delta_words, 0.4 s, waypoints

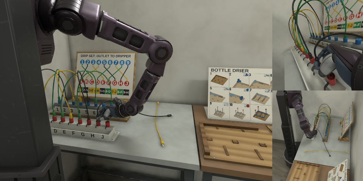R -190 350 759, -81 54 -22, -31 -8 95, 2, tips 17 29 90, 15 48 92, 6 38 53, -8 37 47, -18 35 42. Base. Camera 420, 0 27 96, 100 1 0

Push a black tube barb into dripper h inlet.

R right 1 down 10 near 2 tipaway 0 close 2t501520488i505480486m500500500r500500500l501499501
